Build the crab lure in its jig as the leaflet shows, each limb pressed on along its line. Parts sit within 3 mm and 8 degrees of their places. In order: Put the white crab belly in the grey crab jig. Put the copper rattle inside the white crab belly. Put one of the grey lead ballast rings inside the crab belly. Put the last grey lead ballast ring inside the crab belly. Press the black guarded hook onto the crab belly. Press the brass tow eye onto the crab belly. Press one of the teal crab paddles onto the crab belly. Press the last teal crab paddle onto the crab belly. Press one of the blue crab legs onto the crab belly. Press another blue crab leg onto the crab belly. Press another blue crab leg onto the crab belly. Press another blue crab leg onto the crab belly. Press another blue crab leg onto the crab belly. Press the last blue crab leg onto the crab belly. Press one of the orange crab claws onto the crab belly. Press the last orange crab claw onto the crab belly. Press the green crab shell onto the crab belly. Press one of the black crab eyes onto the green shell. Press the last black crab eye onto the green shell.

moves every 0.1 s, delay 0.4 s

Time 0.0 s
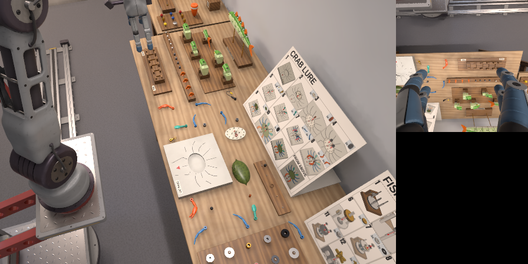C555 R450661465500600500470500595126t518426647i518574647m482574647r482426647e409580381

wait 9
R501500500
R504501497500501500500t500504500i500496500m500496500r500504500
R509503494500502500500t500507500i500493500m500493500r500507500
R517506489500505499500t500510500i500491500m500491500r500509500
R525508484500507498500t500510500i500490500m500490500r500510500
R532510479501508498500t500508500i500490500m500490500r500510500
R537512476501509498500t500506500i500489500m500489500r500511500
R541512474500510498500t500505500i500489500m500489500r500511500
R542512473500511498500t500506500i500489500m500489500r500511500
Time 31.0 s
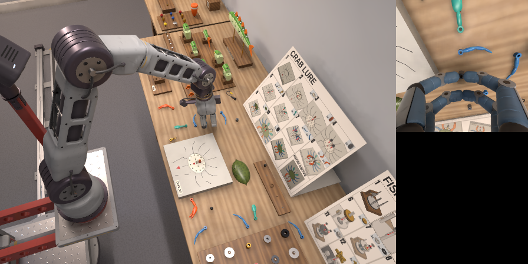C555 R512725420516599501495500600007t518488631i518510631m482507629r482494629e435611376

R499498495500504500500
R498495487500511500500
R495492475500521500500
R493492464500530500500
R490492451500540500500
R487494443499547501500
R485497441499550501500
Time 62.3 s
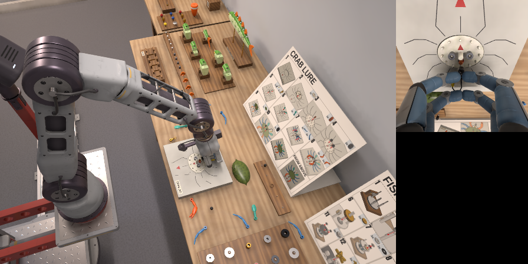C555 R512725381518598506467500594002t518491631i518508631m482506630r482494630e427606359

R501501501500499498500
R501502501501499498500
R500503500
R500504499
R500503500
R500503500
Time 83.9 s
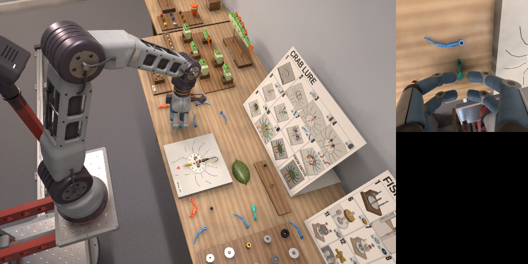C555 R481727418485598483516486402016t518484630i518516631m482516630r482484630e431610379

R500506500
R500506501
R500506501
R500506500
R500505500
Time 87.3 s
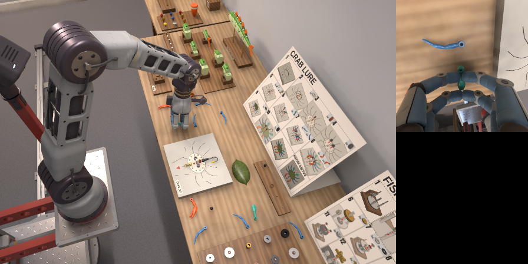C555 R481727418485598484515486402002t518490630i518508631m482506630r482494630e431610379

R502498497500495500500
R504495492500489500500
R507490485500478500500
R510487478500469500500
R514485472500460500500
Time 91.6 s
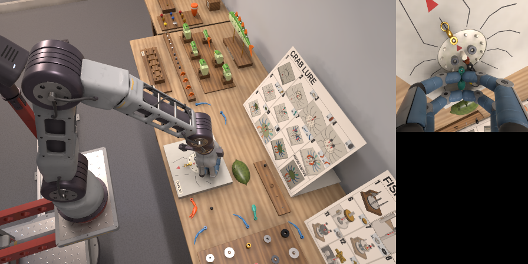C555 R513728373520598509522487597001t518491630i518508631m482506630r482494630e428606357

hold
R499501500
R499502500
R499503500
R500504500
R500505500
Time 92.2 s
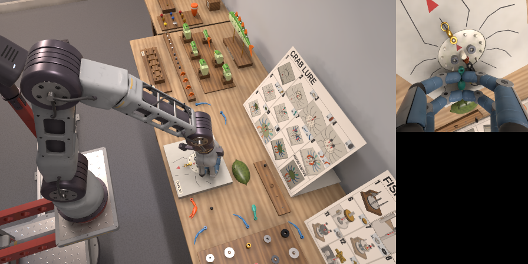C555 R513728373520598509522487597001t518491630i518508631m482506630r482494630e428606357

hold
R500504500
R500500500
hold
hold
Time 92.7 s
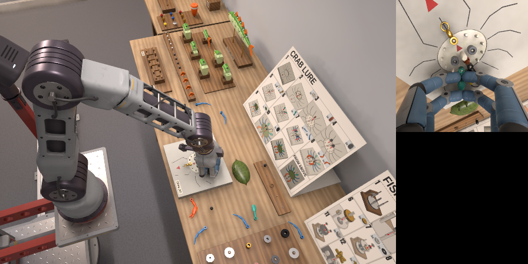C555 R513728373520598509521487597001t518491630i518508631m482506630r482494630e429606357

hold
hold
hold
Rt500502499i500497498m500498499r500502499
Rt500501500i500499500m500499500r500501500
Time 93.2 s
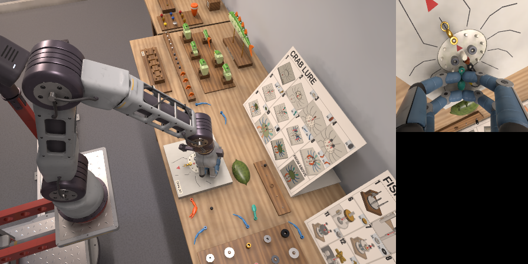C555 R513728373520598509522487597003t518490630i518509631m482507630r482493630e428606357

R500500500t500499500i500501500m500501500r500499500
hold
Rt500498500i500502500m500501500r500499500
Rt500498500i500502500m500501500r500499500
Rt500495500i500506500m500504500r500496500
Rt500496500i500507500m500506500r500494500
Rt500498500i500507500
Ri500505500
R500499500m500502500r500498500
hold
R500497500
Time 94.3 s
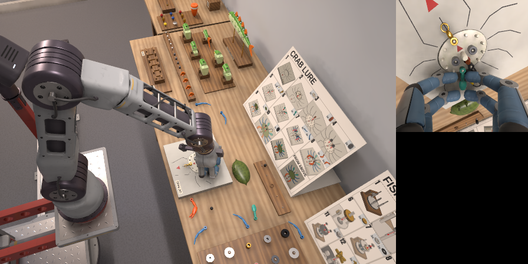C555 R513728373520598509522487597013t518486630i518515630m482513630r482487630e428606357

R500494500i500500501
R499490500i500499500
R499488500i500497500
R501489499500503500500t500498500i500499499m500502500r500498500
R503494497500508500500
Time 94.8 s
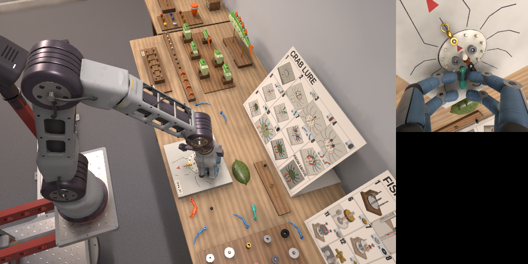C555 R513727373520598509521487597016t518486630i518518631m482514630r482486630e427606356

R504499493500517500500i500501500
R506500488499527500500
R508500484498537501500
R510500481498544502500
R510500479498549502500
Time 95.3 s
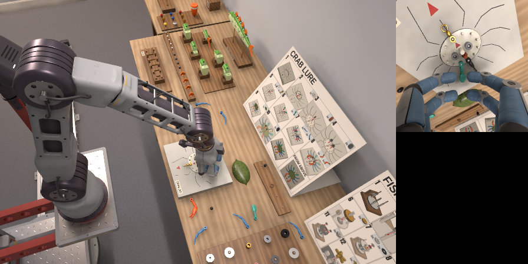C555 R514723371521598507532487594017t518484630i518516630m482516630r482484630e425605356

R510500478499553502500
R509500480499554502500
R509500481499554502500
R508500482499554502500
R508500483500554502500
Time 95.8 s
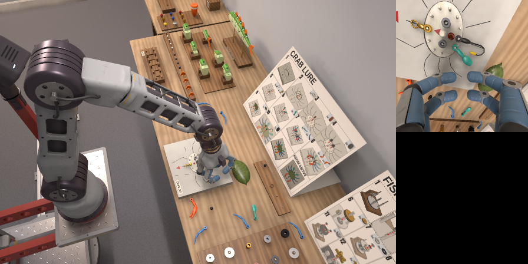C555 R518723361516598489588490546017t518484630i518516630m482516630r482484630e431607357

R509500485501554502500
R510500486501554502500
R510500487502554502500
R510500488502554502500
R512500489502554501500
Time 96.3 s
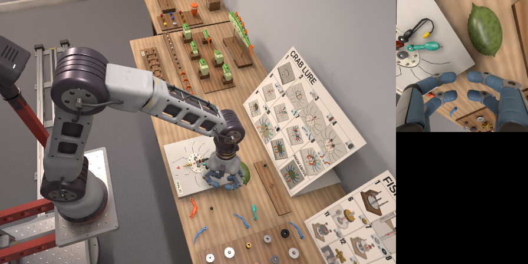C555 R522723352498598482590494457017t518484630i518516630m482516630r482484630e443611356

R514501489502554501500
R515500490503554500500
R516500490503554500500
R516500490503554499500
R518501489502554499500
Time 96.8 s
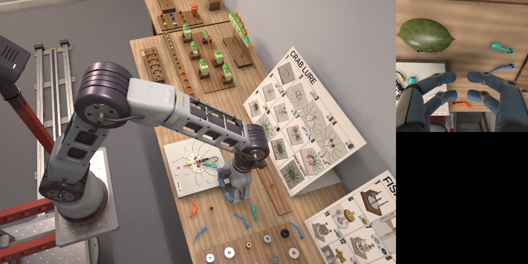C555 R527723347484599496518499402017t518484630i518516630m482516630r482484630e453617351

R519502489502553499500
R520504488502553498500
R520505487501551497500
R519506488501546498500
R516506490501537498500
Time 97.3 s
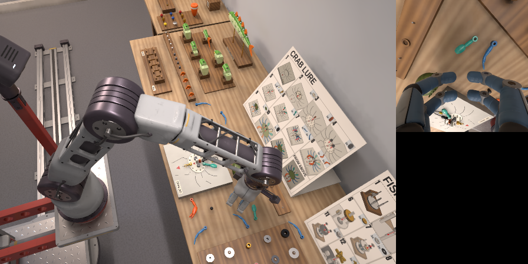C555 R536724342490598514432503427017t518484630i518516630m482516630r482484630e458620344

R511505493500527499500
R507503496500517499500
R503502498
hold
hold
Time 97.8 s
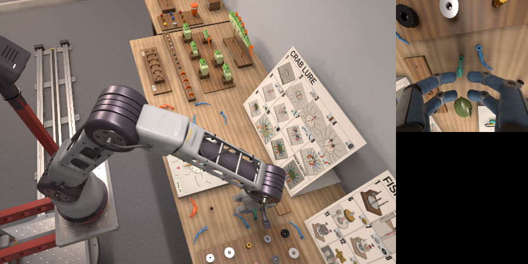C555 R545726337505598518401507490017t518484630i518516630m482516630r482484630e458621341

hold
R500502499
R500504499
R500506499
R500506499
R500506499
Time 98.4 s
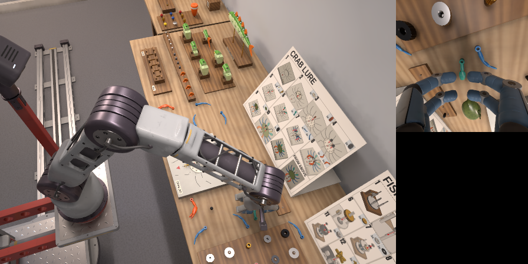C555 R546727336507598518400507496017t518484630i518516630m482516630r482484630e459621341

R500506499499500500500
R500506499
R500507499
R500506500
R500506500
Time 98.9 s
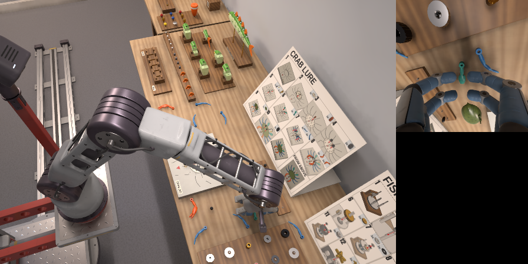C555 R546730336507598517400507496017t518484630i518516630m482516630r482484630e460622340

R500505500
R500505500
R500504500
R500504500
R500500500i500500501
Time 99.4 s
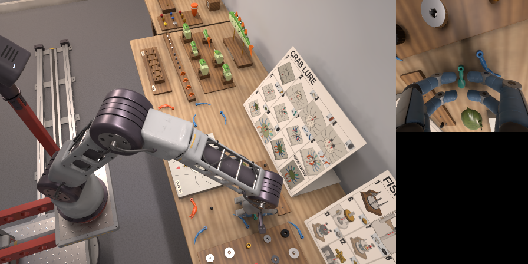C555 R546733335507598517400507496017t518484630i518516630m482516630r482484630e461623340

hold
hold
hold
hold
hold
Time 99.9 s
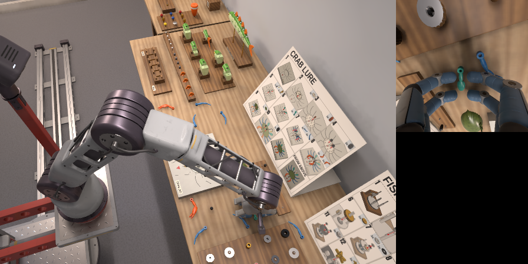C555 R545733335507598517400507496017t518483630i518516630m482516630r482484630e461623340

hold
R500500500t500502500i500499500m500499500r500501500
Rt500505500i500495500m500496500r500504500
hold
Rt500504500i500495500m500496500r500504500
Rt500503500i500495500m500495500r500505500
Rt500503500i500495500
Rt500503500i500495500m500495500r500505500
Rt500499500i500501500m500495500r500505500
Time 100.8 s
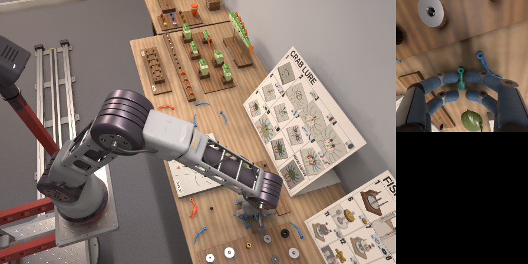C555 R545733335507598517400507496007t518488630i518512630m482513630r482487630e461623340

Ri500501500
Rt500502499i500496498m500499499r500501499
Rt500505498i500493497m500496497r500504497
Ri500493497
R500499500
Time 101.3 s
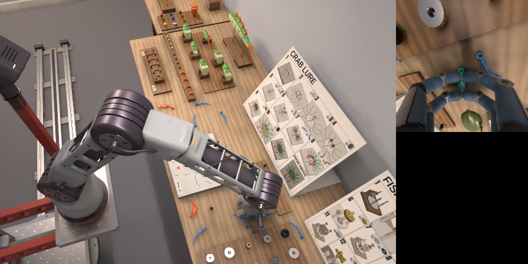C555 R545733335507598517400507496004t518489631i518509631m482507631r482493631e461623340

R500495500
R500490500
R501485500
R501483500
R500488500
